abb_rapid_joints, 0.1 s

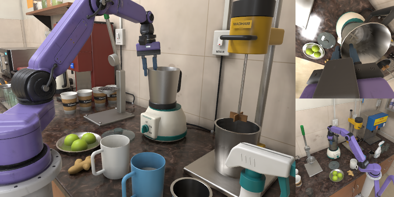R joints -9 42 39 61 -5 77 -32, 531 -252 1096, 0 -10 -100, 1 -100 10, 30. Camera -382 -278 1236, 96 4 -27, 4 -100 1
MoveAbsJ [-9.1,41.5,38.6,61.3,-4.9,77.1,-31.7], vmax, fine, tool0;
g_MoveTo 29.7;

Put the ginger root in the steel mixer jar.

MoveAbsJ [-8.3,40.3,37.9,59.4,-4.8,79.6,-31.6], vmax, fine, tool0;
g_MoveTo 39.7;
